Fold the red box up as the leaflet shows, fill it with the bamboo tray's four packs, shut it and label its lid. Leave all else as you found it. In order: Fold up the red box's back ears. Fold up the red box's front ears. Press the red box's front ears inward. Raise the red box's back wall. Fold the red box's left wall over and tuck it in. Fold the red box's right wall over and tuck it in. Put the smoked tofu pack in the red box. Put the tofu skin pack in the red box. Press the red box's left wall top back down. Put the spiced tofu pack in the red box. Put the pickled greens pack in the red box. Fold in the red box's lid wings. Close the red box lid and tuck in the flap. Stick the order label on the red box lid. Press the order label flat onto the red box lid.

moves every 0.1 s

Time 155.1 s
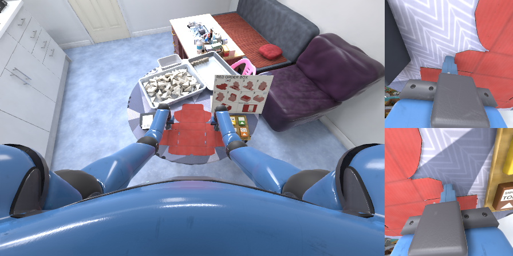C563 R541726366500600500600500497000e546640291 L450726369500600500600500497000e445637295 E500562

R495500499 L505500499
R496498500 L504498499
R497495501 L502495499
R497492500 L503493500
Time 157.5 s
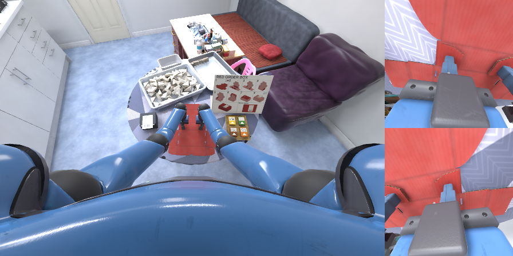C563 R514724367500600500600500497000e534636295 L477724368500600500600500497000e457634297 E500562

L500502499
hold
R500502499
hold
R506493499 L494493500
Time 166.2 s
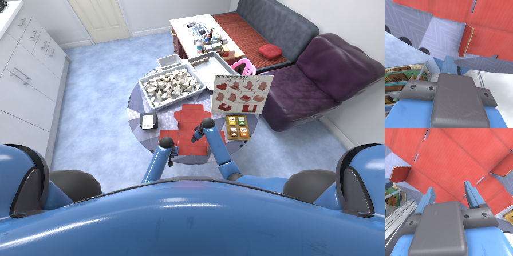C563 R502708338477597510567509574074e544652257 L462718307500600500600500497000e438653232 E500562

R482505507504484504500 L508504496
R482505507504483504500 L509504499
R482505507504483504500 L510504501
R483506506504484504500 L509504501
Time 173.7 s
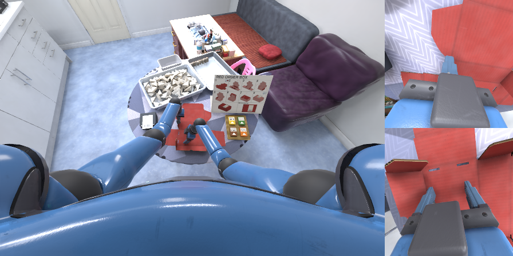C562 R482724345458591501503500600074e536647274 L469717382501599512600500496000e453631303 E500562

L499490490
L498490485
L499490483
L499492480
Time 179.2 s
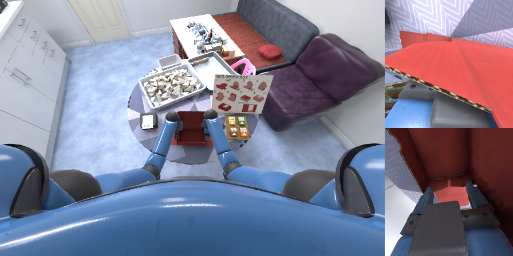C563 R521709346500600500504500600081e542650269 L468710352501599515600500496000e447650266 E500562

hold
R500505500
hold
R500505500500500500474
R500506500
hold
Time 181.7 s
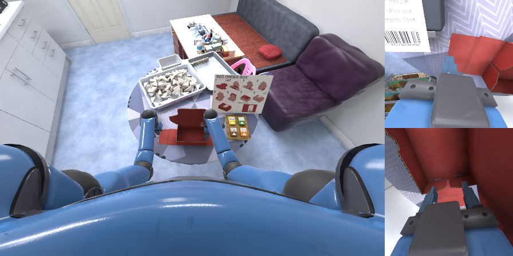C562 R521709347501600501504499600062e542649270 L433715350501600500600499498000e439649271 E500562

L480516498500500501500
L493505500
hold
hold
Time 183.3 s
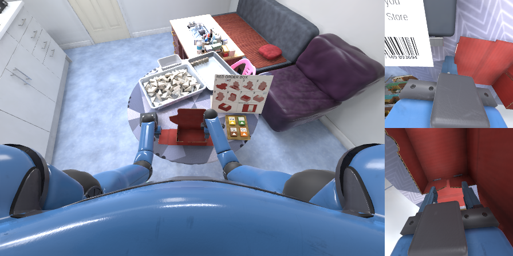C563 R521709347501600501504499600062e542649270 L430726348500600500600500498000e438649271 E500562

L505501501
L504501501
L504498501
L504494501500500498500
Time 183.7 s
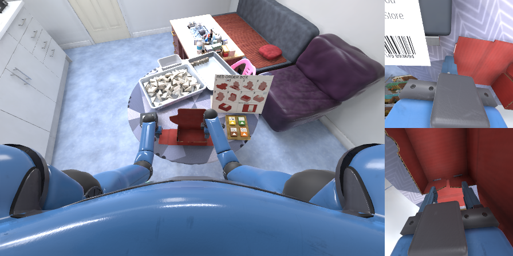C563 R521709347501600501504499600062e542649270 L431725348499600500600501498000e439649271 E500562

L505491501500500492500
L505489501499500485500
L506488502499500481500
L508487502500500481500
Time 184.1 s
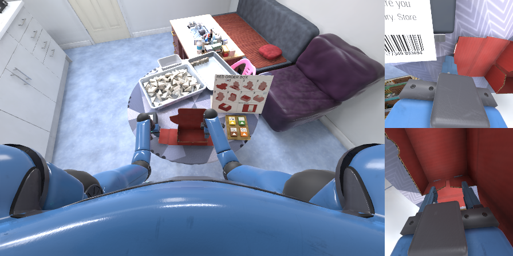C563 R521709347501600501504499600062e542649270 L432721348514599499599486498000e436649272 E500562

L510487501500500481500
L512487501500500481500
L514489501499500481500
L516490501499500481500
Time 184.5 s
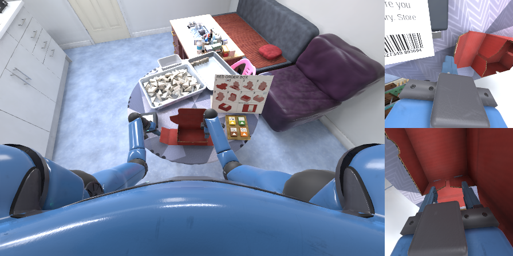C563 R521709348501600501504499600062e542649270 L436715348544590499590456498000e433648274 E500562

L517492501500500483500
L516495501500500485500
L511498501500500491500
L506501501
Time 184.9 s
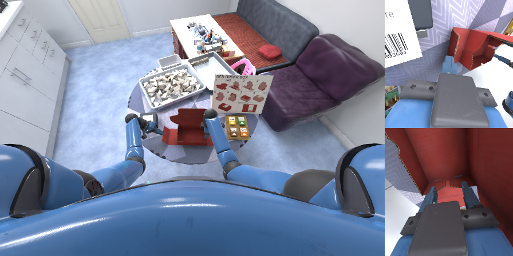C562 R521709348501600501504499600062e542649270 L441712348561579499579439498000e431647276 E500562

hold
hold
L506502501499500499500
L510501501499500498500
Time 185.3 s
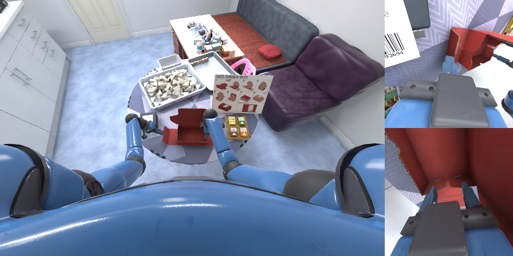C563 R521709348500600501504499600062e542649270 L442711348562579499579438498000e431647276 E500562

L512501501500500498500
L511500501500500498500
L507500501500500498500
hold
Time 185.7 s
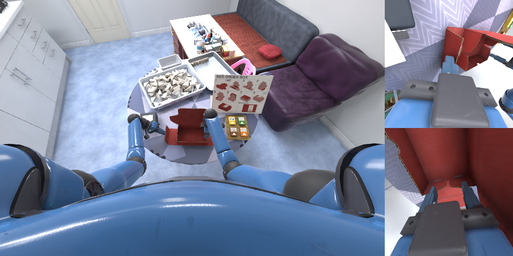C563 R521709347500600501504499600062e542649270 L446711348564577499577436498000e432647275 E500562

hold
L507506501500500505500
L512512501500500510500
L508523501500500511500
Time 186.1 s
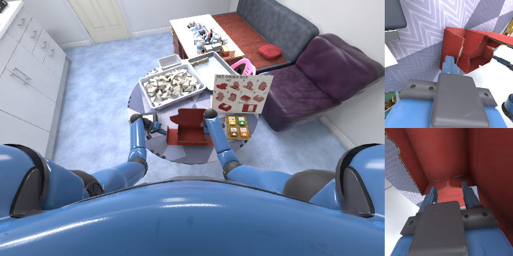C563 R521709347501600501504499600062e542649270 L448713348560580499580440498000e434648274 E500562

L501528501500500509500
L502512501500500503500
L507490501500500498500
L513481501500500494500
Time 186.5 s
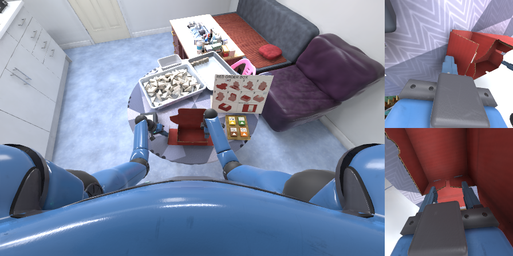C563 R521709347501600501504499600062e542649270 L449719348553585499585447498000e435648274 E500562

L515481501500500492500
L511488501
hold
L502501501500500499500
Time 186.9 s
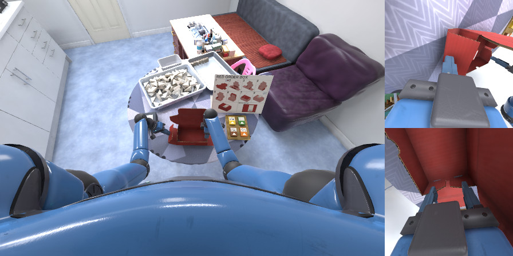C563 R521709348500600501504499600062e542649270 L454712348559580499580441498000e435649273 E500562

L501501501
hold
L501501501500500500540
L501501501500500500540
L501501501500500500540
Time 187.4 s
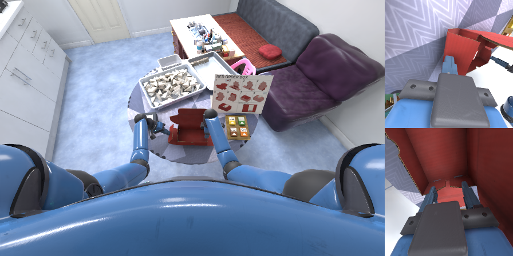C563 R521709347501600501504499600062e542649270 L454712348560580499580440498000e435649273 E500562

L501501501500500500540
L501501501500500500540
L501501501499500500534
hold
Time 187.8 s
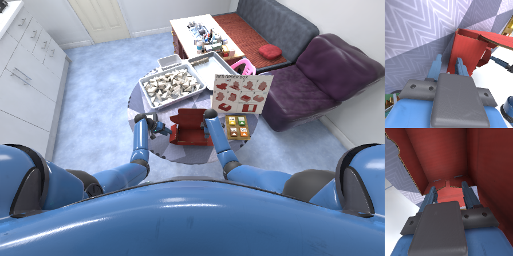C563 R521709347501600501504499600062e542649270 L454712348560580499580440499043e435649273 E500562

L500501501500500500500
L502501501
L513497501
L524493501
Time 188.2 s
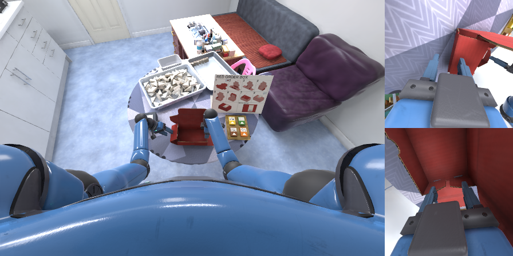C563 R521709347501600501504499600062e542649270 L456711348560580499580440498048e436649272 E500562

L531494501500500502500
L533498500500500504500
L530501500500500504500
L525503501500500503500
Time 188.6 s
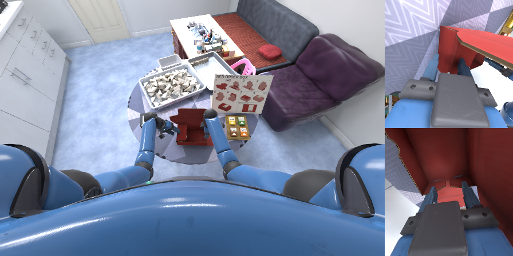C563 R521709348500600501504499600062e542649270 L467709348557582499582443498048e440650270 E500562

L516504502503498505500
L507503503507497508500
L503502504508496509500
L502503504508495509500
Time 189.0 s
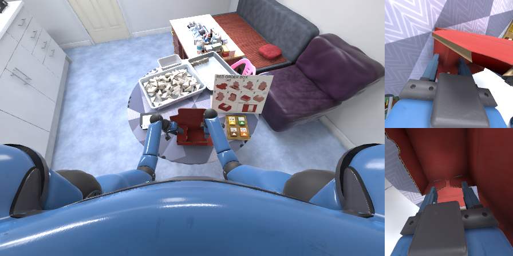C563 R521709348500600501504499600062e542649270 L473710349548587508588452498048e442651265 E500562

L502503504508496509500
L502503504508496509500
L502503504509496509500
L502504504510497508500
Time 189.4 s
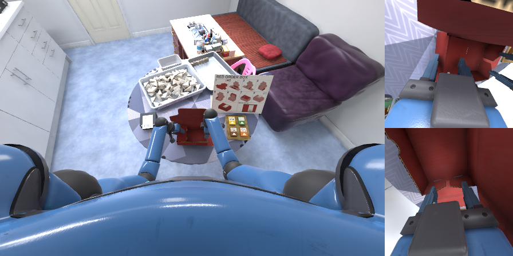C563 R521709348500600501504499600062e542649270 L474711350535591522594465498048e443652258 E500562

L502504505510497508500
L502505505510497508500
L501504505510497508500
L501505504510497508500
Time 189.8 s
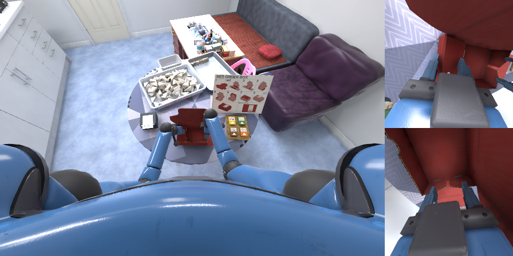C562 R521709348500600501504499600062e542649270 L474712351522590537597477498048e443653252 E500562

L501506505511498509500
L501508505512499511500
L500509505514498512500
L500508504513498512500
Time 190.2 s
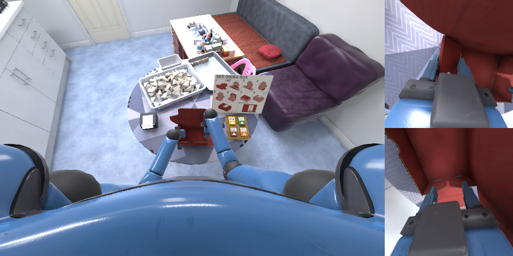C563 R521709348500600501504499600062e542649270 L474715353507584554600493498049e442653247 E500562

L500505502508499507500
L501502502
L501502501500500500500
hold
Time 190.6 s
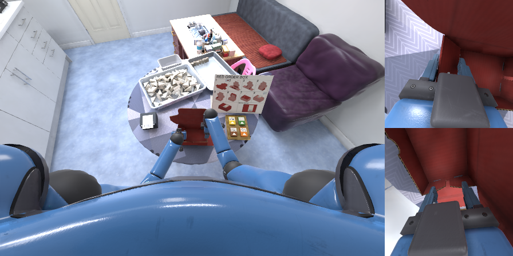C563 R521709348501600501504499600062e542649270 L474715353501579561600500498049e442653246 E500562

L499503501499500500490
R500507499 L493509502499500500490
R500506501 L487514502499500500490
L489512502500500500490
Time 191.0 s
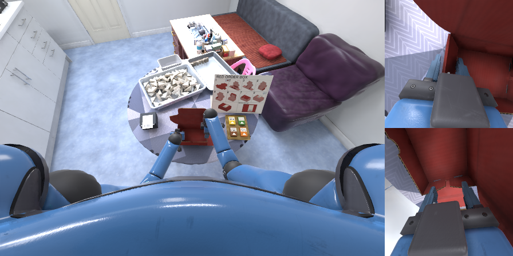C563 R521709348500600501504499600062e542649271 L470719353501580560600500498039e442653246 E500562

L495507501500500501461
R500506500 L498505501499500502500
L498503501499500503500
hold
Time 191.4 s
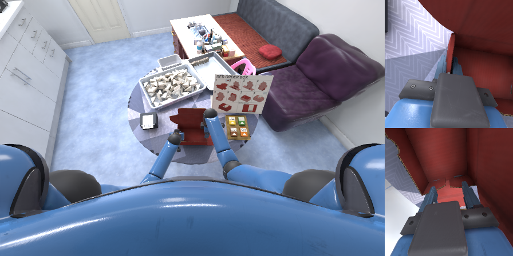C563 R521709348501600501504499600062e542649271 L470720353500580561600501497015e442653246 E500562

L501503501500499503500
hold
hold
L501506501500500503505
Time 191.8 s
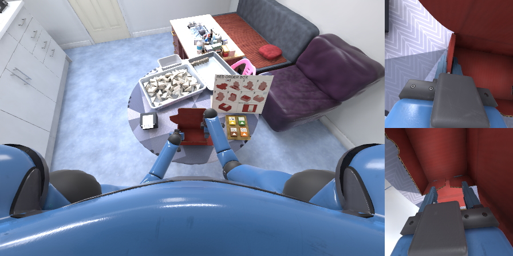C563 R521709348501600501504499600062e542649271 L469720353499580561600502498014e442653246 E500562

L501510500
L501514500499500501500
L501518500
L501518500
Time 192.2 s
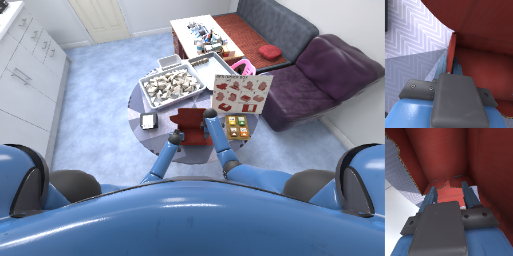C562 R521709349501600501504499600062e542649272 L469721354500580560600502498015e442653247 E500562

L501517500
L501511501
L501504501
L501502501
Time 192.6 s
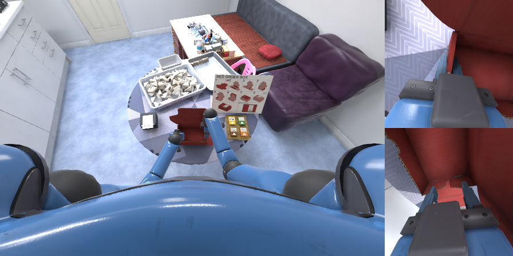C563 R521709348501600501504499600062e542649271 L469721353499581559600503498014e442653246 E500562

L502501502502500502500
hold
hold
L502504502
L502507501
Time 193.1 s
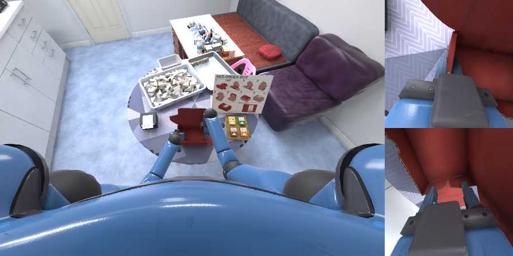C563 R521709348501600501504499600062e542649271 L469721353498581559600503498014e442653247 E500562

L502511501
L502514501502500500500
L501516501
L501518501501500500500
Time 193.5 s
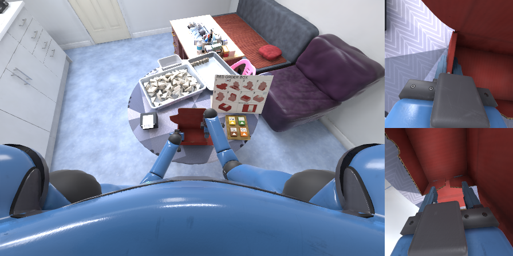C562 R521709349501600501504499600062e542649272 L469722354499581559600502498015e443653248 E500562

L501519501
L501519501502501500500
hold
hold
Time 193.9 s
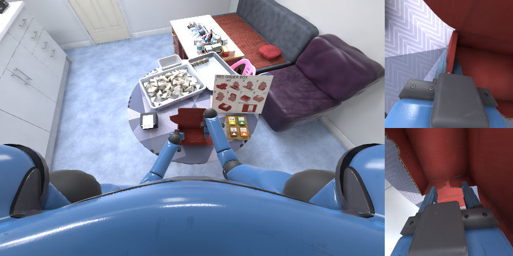C562 R521709349501600501504499600062e542649272 L470722354500581559600501498015e443653248 E500562

L501509501502500502500
L501502501
L501499502502501503500
L502498502
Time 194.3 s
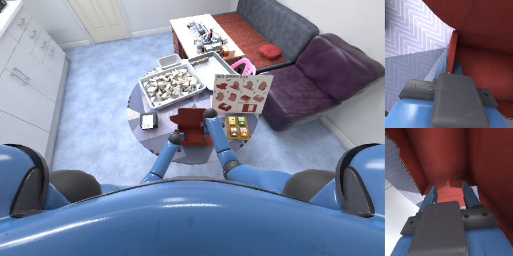C563 R521709348501600501504499600062e542649270 L469722352499581558600503498015e443653246 E500562

L502498502
hold
L501503502
L501507502
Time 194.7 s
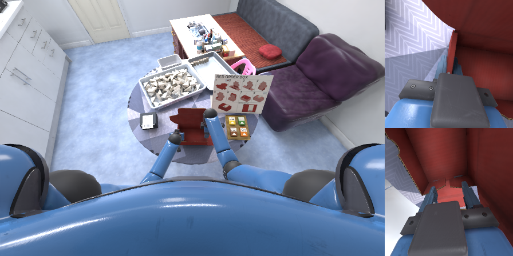C563 R521709348501600501504499600062e542649271 L469722353499581558600503498014e443653247 E500562

L502508501503500501500
L501512501
L501514501
L501516501503500500500
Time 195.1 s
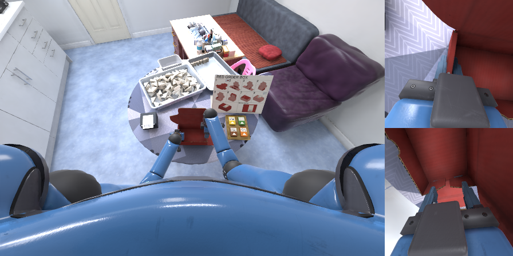C562 R521709349501600501504499600062e542649272 L470722354500581559600502498014e443653248 E500562

L501517501
L501518501502500500500
hold
hold
L500513501502500502490
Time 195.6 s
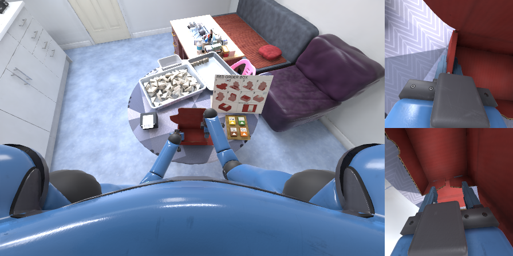C562 R521709349501600501504499600062e542649272 L470722354500581559600501498014e443653248 E500562

L499507501
L499504501502500503500
L499501501502500504500
L500500501
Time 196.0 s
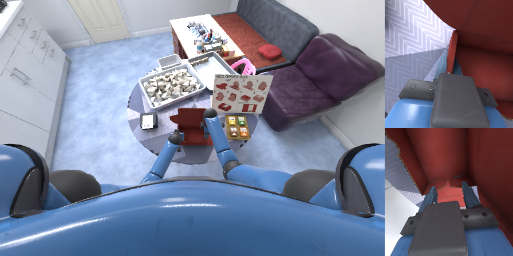C563 R521709348500600501504499600062e542649271 L469722353499581558600502498013e442653247 E500562

L500499502503500504500
hold
hold
hold
L500504502
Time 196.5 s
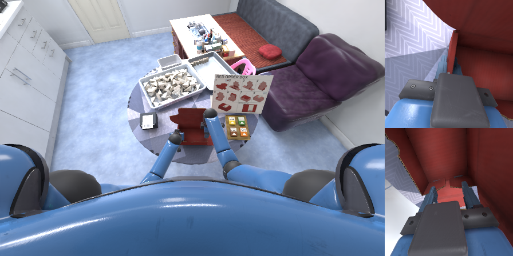C563 R521709348501600501504499600062e542649270 L469721353498581558600503498013e442653247 E500562

L500506502
L500507501503500503500
L500510501
L500512501503500502500
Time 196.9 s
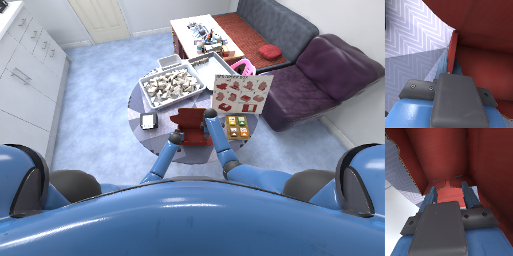C562 R521709348501600501504499600062e542649271 L469722353499581558600503498013e443653248 E500562

L499513501
L499514501
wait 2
L499514501503500502505
hold
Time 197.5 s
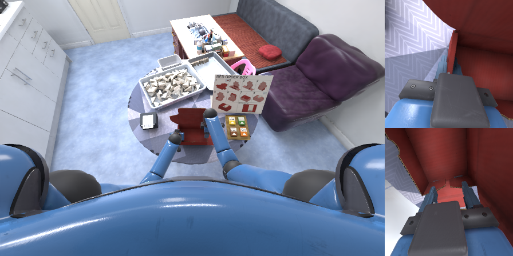C562 R521709349501600501504499600062e542649272 L469722354499581558600502498013e443653248 E500562

L500514501
L500515501
L500515501502500501500
L500516501
hold
L500517501502500501500
hold
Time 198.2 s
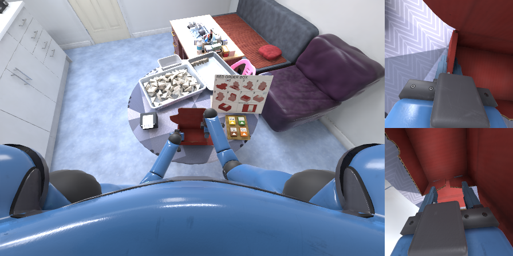C562 R521709349501600501504499600062e542649272 L469722354499581559600502498014e443653248 E500562

hold
R498504499498500501460 L501512501502500499500
R496502499498501501460 L502507502502500498500
R498495499499508500460 L502506502
R502488499499515500500 L502506502502500499500
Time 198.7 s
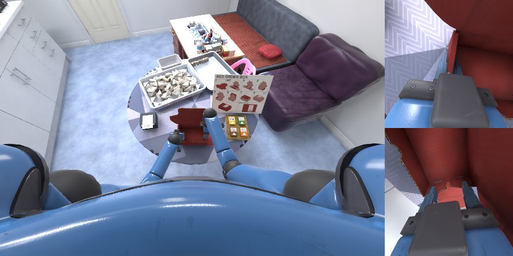C563 R520709348500600500506500600062e542649271 L470722353501581559600500498014e442653246 E500562

R509488500500518500500
R515493500500518500500
R519498500500518500500
R521501501500518500460
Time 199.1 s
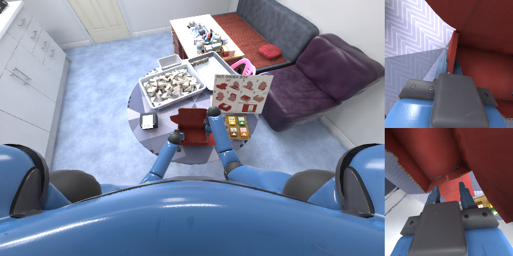C563 R526704347500600500536500593041e543650269 L470722353501581559600500498013e442653247 E500562

R522502501499518500460
R522503500499518500500
R522504500500518500500
R522505500500518500500
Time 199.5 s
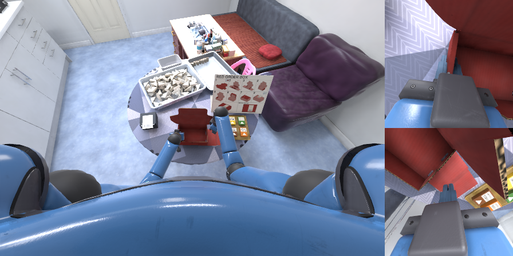C563 R535705347500600500561500580000e546650268 L470722353501581559600500498013e442653247 E500562

R521505501500518500500
R521506501500518499500
R522507501500518499500 L500506501
R522507500500518500500
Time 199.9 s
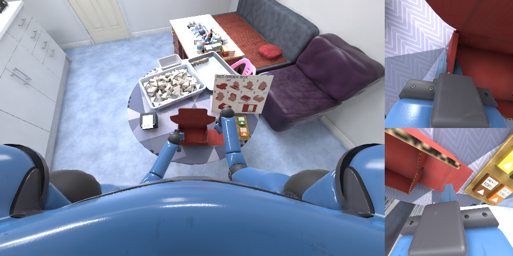C563 R545707347500600500580500560000e548650267 L470722353501581559600500498013e442653247 E500562

R522506500500519500500
R521506501500518500500
R520508501500518500500
R519509500500518500500
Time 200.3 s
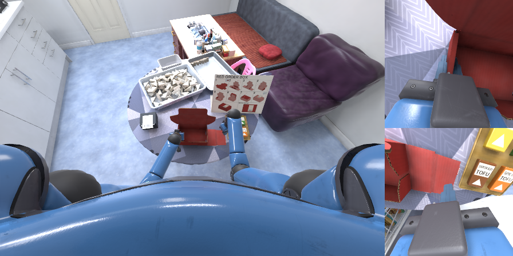C563 R554710347500600500594500535000e550650267 L470722353501581559600500498013e442653247 E500562

R517511501500518500500
R516514501499518500500
R513517501499518499500
R510517500500517499500
